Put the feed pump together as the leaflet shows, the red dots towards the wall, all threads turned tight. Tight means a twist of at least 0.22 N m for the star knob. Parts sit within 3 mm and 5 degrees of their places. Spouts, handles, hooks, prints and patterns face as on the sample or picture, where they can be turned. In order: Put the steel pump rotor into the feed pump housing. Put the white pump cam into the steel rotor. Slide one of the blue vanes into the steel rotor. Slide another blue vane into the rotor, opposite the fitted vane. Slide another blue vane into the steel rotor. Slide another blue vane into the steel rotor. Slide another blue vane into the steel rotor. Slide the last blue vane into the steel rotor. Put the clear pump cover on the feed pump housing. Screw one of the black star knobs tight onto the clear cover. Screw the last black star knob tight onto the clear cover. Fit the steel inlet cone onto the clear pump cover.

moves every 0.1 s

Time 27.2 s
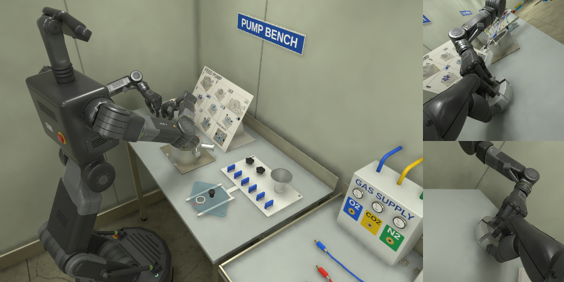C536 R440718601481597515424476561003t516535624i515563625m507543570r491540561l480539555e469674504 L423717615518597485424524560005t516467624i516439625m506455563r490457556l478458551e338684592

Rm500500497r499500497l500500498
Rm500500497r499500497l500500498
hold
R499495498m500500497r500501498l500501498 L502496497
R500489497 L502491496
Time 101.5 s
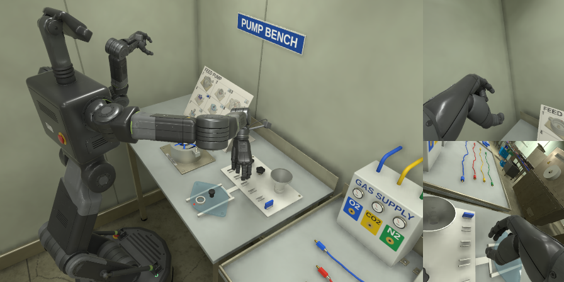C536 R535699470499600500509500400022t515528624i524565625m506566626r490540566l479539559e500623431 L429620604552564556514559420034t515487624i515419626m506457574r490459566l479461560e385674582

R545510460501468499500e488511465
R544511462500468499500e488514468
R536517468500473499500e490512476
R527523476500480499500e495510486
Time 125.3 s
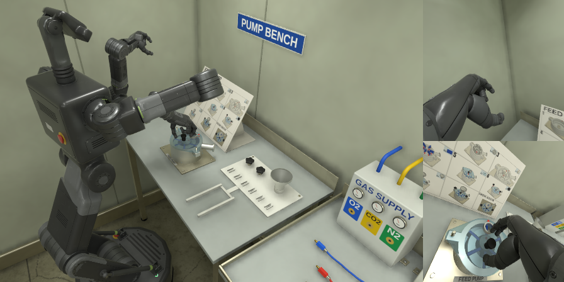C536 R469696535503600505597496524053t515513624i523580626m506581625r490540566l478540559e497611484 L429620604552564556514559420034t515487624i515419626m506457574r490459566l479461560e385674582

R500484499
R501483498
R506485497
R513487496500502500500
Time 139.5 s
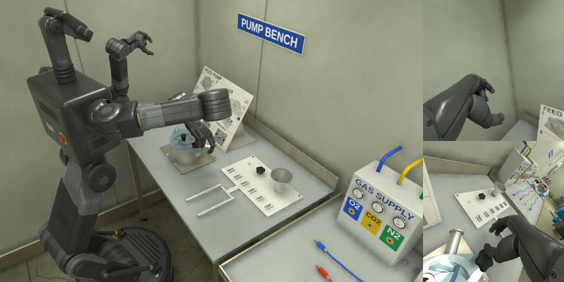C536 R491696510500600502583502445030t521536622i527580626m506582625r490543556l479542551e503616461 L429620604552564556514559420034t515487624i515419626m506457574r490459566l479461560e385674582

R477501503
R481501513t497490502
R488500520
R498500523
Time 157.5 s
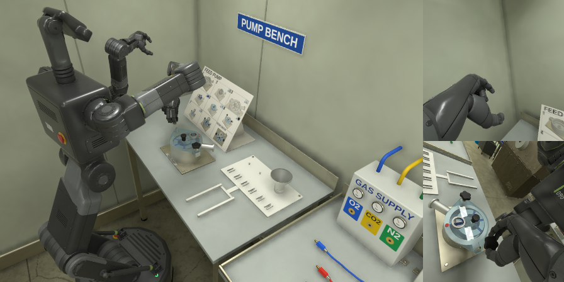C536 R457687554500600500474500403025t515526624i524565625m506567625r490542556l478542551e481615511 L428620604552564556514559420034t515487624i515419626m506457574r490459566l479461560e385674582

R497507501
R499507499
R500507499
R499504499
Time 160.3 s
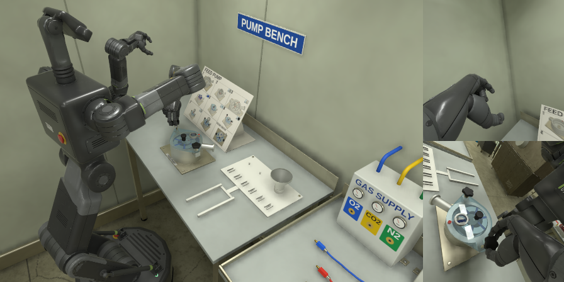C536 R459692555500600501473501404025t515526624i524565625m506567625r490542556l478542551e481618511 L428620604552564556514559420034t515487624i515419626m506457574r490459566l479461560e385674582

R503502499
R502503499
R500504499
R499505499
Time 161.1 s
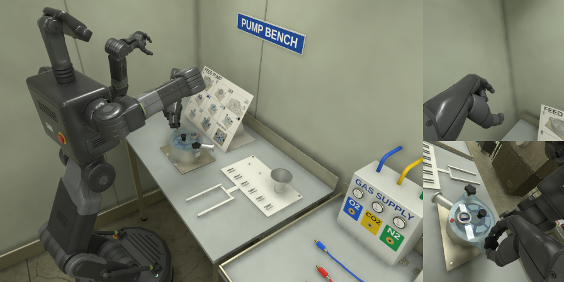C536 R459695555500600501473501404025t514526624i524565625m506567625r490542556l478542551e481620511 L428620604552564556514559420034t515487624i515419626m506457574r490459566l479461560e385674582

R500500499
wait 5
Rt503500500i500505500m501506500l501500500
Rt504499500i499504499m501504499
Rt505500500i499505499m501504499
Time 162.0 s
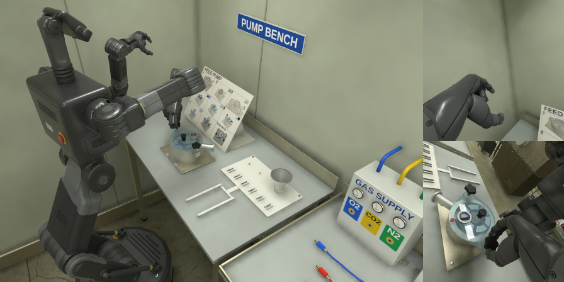C536 R459696555500600501473501404029t515525624i524568624m506570625r490542556l479542551e481620511 L428620604552564556514559420034t515487624i515419626m506457574r490459566l479461560e385674582

Rt505500500i498505499m501505499
Ri499507500m501506499
Ri501508501m500507500
Rt501501500i503509501m500508501
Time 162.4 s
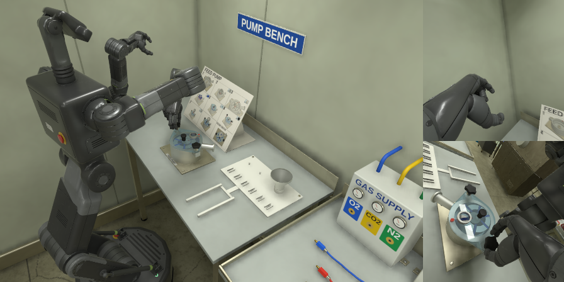C536 R459696555500600501473501404037t517524624i522575624m507577624r490542556l479542551e481620511 L428620604552564556514559420034t515487624i515419626m506457574r490459566l479461560e385674582

Rt500502500m500505502
Rt498502500m500502501
Rt497502500
hold
Rt498502499
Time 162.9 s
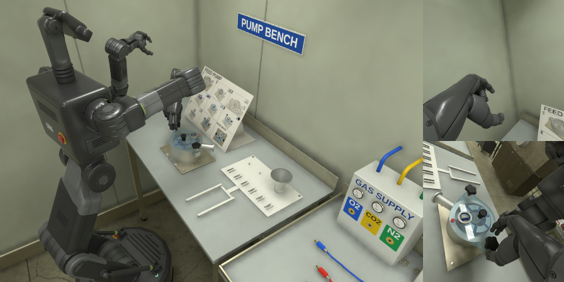C536 R460696555500600501473501404042t514524624i525581625m507581625r490542556l479542551e481620511 L429620604552564556514559420034t515487624i515419626m506457574r490459566l479461560e385674582

hold
R499499498
R499500496t500502500
R501500495t501502500
R503500493t502502500
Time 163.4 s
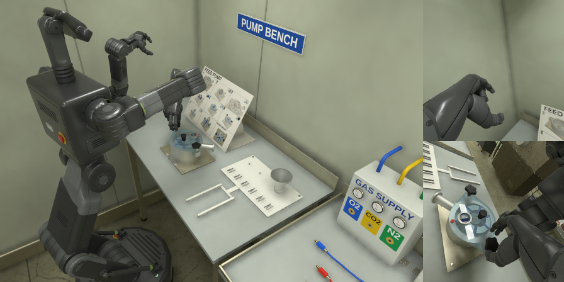C536 R460696554500600501473501404044t514523624i525581625m507581625r490542556l479542551e482620511 L428620604552564556514559420034t515487624i515419626m506457574r490459566l479461560e385674582

R505500490t503503500
R506500486
R504500483t504505500
R499500480e508494489
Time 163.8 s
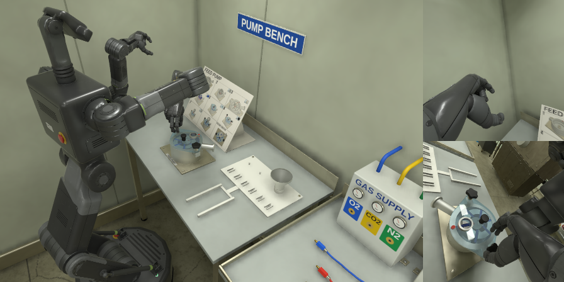C536 R462696550501600501473501404047t518519625i525581625m507581625r490542556l479542551e484619507 L429620604552564556514559420034t515487624i515419626m506457574r490459566l479461560e385674582

R491500481t500506499
R484499486t496506499
R480499494t491507498
R479499504500499500500
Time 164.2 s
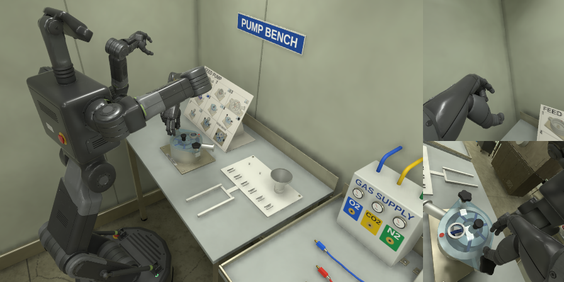C536 R457696545501600501473501404037t520529623i525581625m507581625r490542556l479542551e486617505 L429619604552564557514559420034t515487624i515419626m506457574r490459566l479461560e385674582

R482500513t489500500
R489500519t489496500
R498500520t493494501
R507500518t499494501
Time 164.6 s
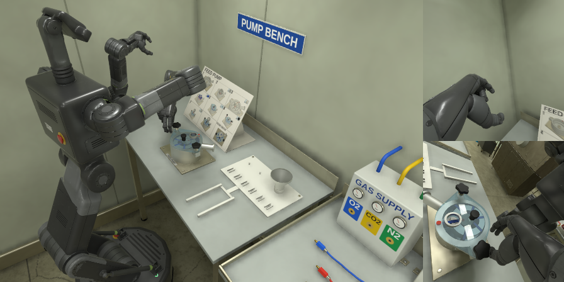C536 R454696551501600501474501404034t508532622i525581625m507581625r490542556l479542551e482619510 L428620604552564556514559420034t515487624i515419626m506457574r490459566l479461560e385674582

R513500512t506494502
R518500504t510494502
R519500494
R517500485t511500501
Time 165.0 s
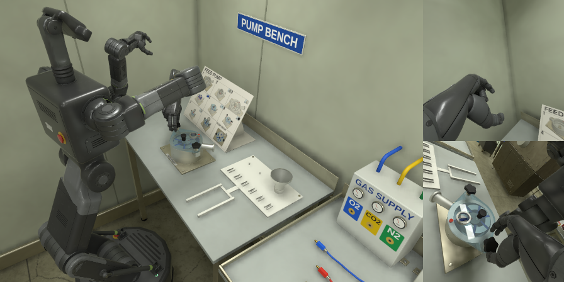C536 R460696553501600501474501403047t512520624i525581625m507581625r490542556l479542551e482620511 L428620605552564556514558420034t515487624i515419626m506457574r490459566l479461560e385674582

R510500479t511504500
R501499477t510506499
R491499481t505506499
R484499487t499505499
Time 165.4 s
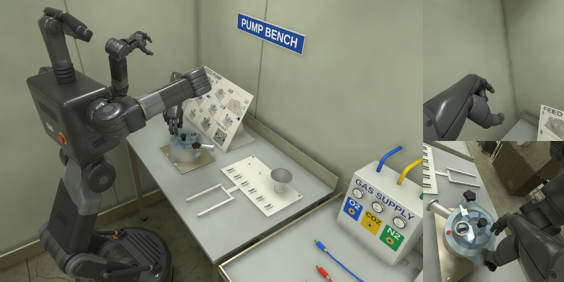C536 R460696546501600501474502404044t524522624i525581625m507581625r490542556l479542551e486618505 L429619604552564556514559420034t515487624i515419626m506457574r490459566l479461560e385674582

R481499496t491504499
R480499505t489503499
R483499513t489500500
R489500519
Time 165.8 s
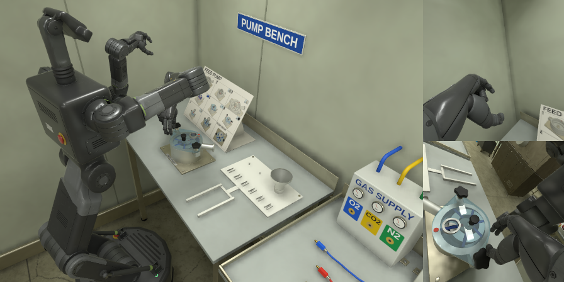C536 R454696547501600501473501404032t516534621i525581625m507581625r490542556l479542551e484618507 L429619604552564557514559420034t515487624i515419626m506457574r490459566l479461560e385674582

R499501521
R508501519
R516501512
R521501504e501499498
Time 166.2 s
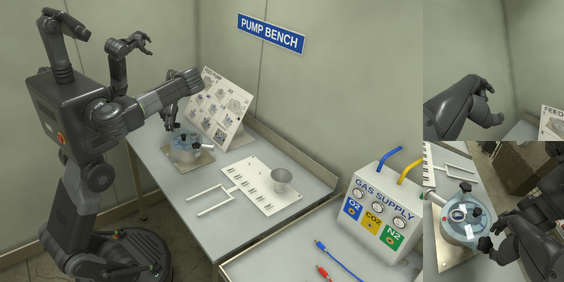C536 R456696554500600501474501403038t508528622i525581625m507581625r490542556l479542551e481620512 L428620605552564556514558420034t515487624i515419626m506457574r490459566l479461560e385674582

R522500494
R518500485
R509500479
R500500477
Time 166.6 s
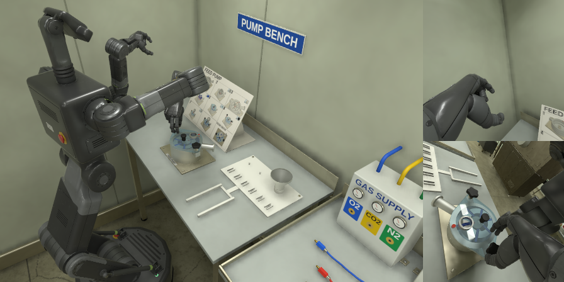C536 R462697550501600502473502404051t513515625i525581625m507581625r490542556l479542551e484619508 L429620605552564556514559420034t515487624i515419626m506457574r490459566l479461560e385674582

R490499479
R482499486
R478499495
R477500506
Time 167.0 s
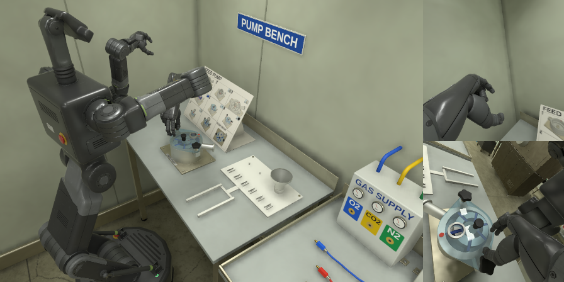C536 R457697545501600501473502404038t521528623i525581625m507581625r490542556l479542551e486618505 L429619603552564557514559420034t515487624i515419626m506457574r490459566l479461560e385674582

R482500515
R491500520
R501501520
R510501518
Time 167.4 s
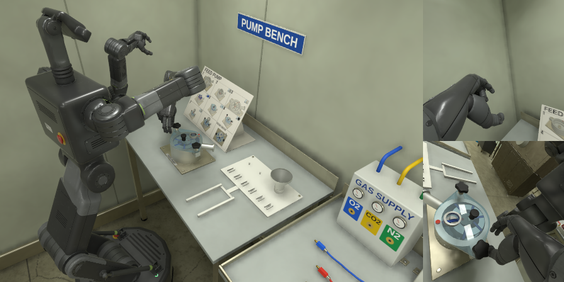C536 R453697551501600501474501404033t511534621i525581625m507581625r490542556l479542551e482619510 L428620604552564556514559420034t515487624i515419626m506457574r490459566l479461560e385674582

R517501511500501500500
R521500503500502500500
R520500493500504500500
R515500485500507499500
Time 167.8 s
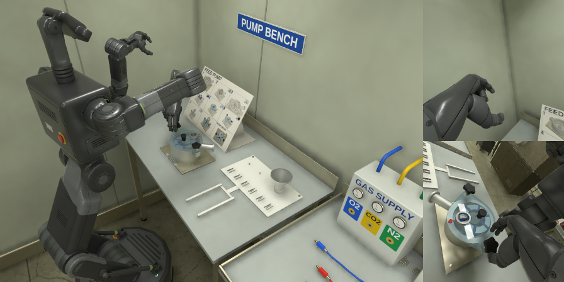C536 R460697553500600501471501404047t507520624i525581625m507581625r490542556l479542551e482621510 L428620605552564556514558420034t515487624i515419626m506457574r490459566l479461560e385674582

R507500479500508499500
R497500477500508500500
R488499481500508500500
R480499488500508501500
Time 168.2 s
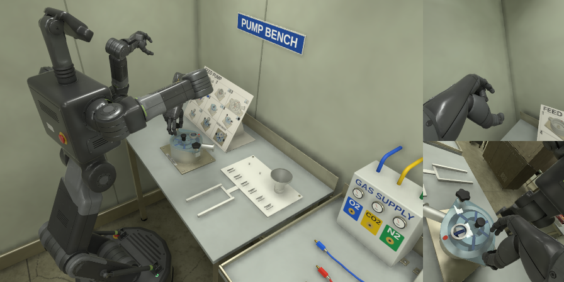C536 R460697546502600502459502409051t519516625i525581625m507581625r490542556l479542551e487619504 L429620604552564556514559420034t515487624i515419626m506457574r490459566l479461560e385674582

R476499498499507501500e497500504
R476499507499507501500e493500509
R481500516500507500500
R490501521500507500500
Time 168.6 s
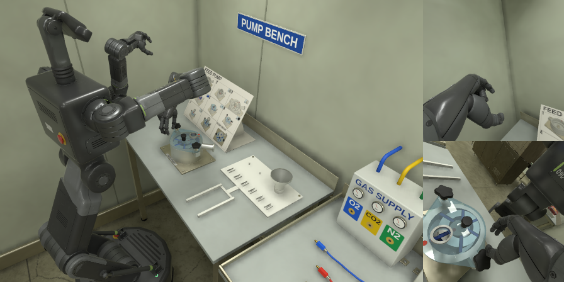C536 R452697548501600501450501413033t517533622i525581625m507581625r490542556l479542551e486619506 L428619603552564557514559420034t515487624i515419626m506457574r490459566l479461560e385674582

R500501522500507500500
R510501518500508500500
R516501511501508500500
R520501502501508500500
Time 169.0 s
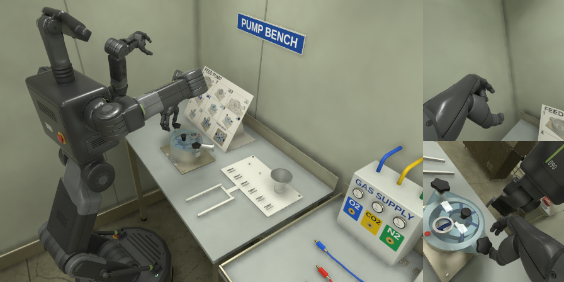C536 R455697555501600501442501419036t509530622i525581625m507581625r490542556l479542551e484621509 L428620605552564556514558420034t515487624i515419626m506457574r490459566l479461560e385674582

R519500494500507500500
R515500489500506500500
R508499489500504500500
R503499492
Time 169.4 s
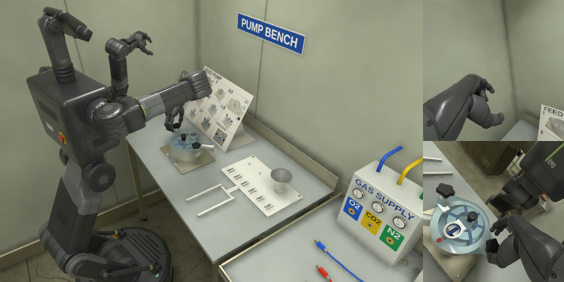C536 R460697553501600501436502423046t508520624i525581625m507581625r490542556l479542551e487621505 L429620604552564556514559420034t515487624i515419626m506457574r490459566l479461560e385674582

hold
R500499496499501500500
hold
R501500497t507501501i499497501m499497500r500498510l500497508
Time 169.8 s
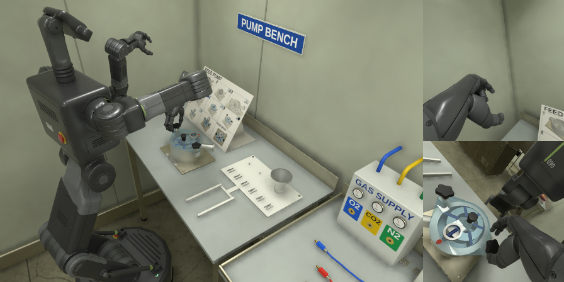C536 R460697553501600501435501424047t508519624i525581625m507581625r490542556l479542551e487621504 L428620605552564556514559420034t515487624i515419626m506457574r490459566l479461560e385674582

R501500499i499494501m499495500
R500499501
R500499503t506501500i499495500m500495500
R501499503i500494500m500495500
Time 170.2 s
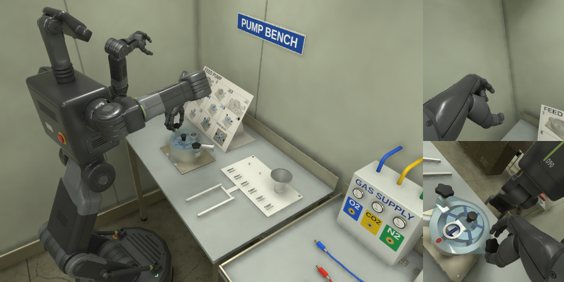C536 R460697553501600501435501424041t513519625i524575626m506575625r490540566l478539559e486621505 L428619604552564556514559420034t515487624i515419626m506457574r490459566l479461560e385674582

R501499503i500494500m500495500
R500498502t501500500i500495500m500495500
R499498501i500494500m500495500
Ri500494500m500501500
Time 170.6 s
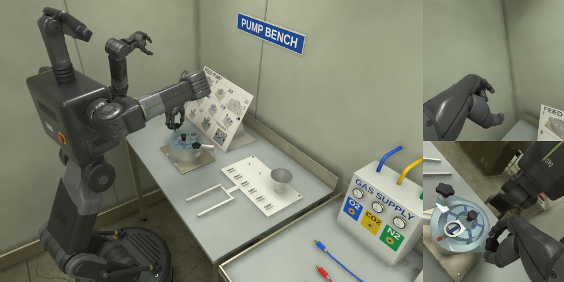C536 R460697554500600500435501424035t515519625i524567626m506571626r490540566l478539559e486622506 L429620604552564556514559420034t515487624i515419626m506457574r490459566l479461560e385674582

Ri500494500m500501500
Ri500494500
Ri500494500
Rt500502500i500498500m500499500
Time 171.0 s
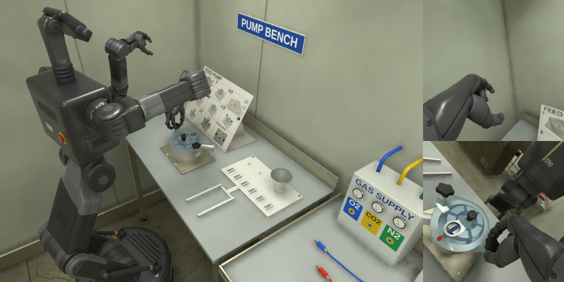C536 R460697554501600500435501424034t515519625i524562626m506573626r490540566l478539559e486622506 L429620604552564556514559420034t515487624i515419626m506457574r490459566l479461560e385674582

Rt501513498i499494498m500493498r500500499l500501499
R500499500500501499500t502529492i497487494m499486495r500500497l501501498
R500499500500508499500t504541483i496479491m499479492l501501497
R499499500500515500500t504534487i497482492m499483493r500500497
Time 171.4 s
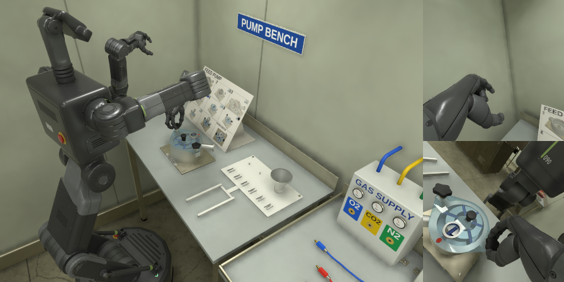C536 R460697554501600500430501428024t513526623i524561625m506570625r490540563l479540557e486622506 L428620604552564556514559420034t515487624i515419626m506457574r490459566l479461560e385674582

R499499499501519500500i497481492m500483493r500500497l500500498
R499498499501520500500t508535485i496479491m500481492r500500497l500500498
R499498499500521500500t509539482i495478490m500479492r500500497l500500498
R500498499500521500500m499479491r500500497l501501498
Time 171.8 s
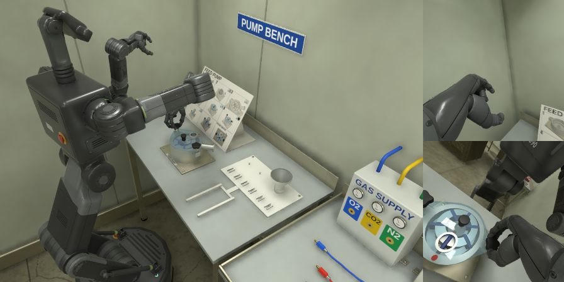C536 R460697554501600500413501450023t511527623i525561625m506569625r490540560l479540554e490622501 L429620604552564556514559420034t515487624i515419626m506457574r490459566l479461560e385674582

R499498499500520500500t511539482i495477490l500501498
R500498500500520500500r500501497l500501498
R500498500500520500500
R500499500501521500500e507493486
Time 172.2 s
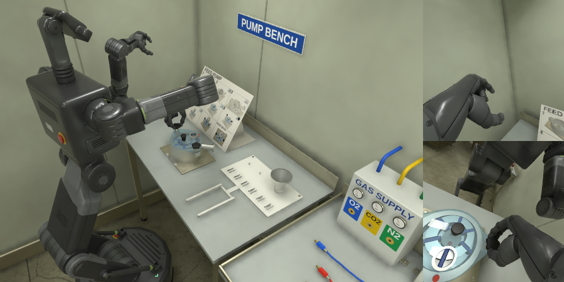C536 R460697554501600499403501475023t510527623i524561625m505569625r490541557l478541552e493621495 L429619604552564556514559420034t515487624i515419626m506457574r490459566l479461560e385674582

R500499500501521500500t513538482i496476489r500501499l500501499
R500498501501521500500
R500498501500521499500
R500498500500521499500t514538482i494476488m500482492r499501499
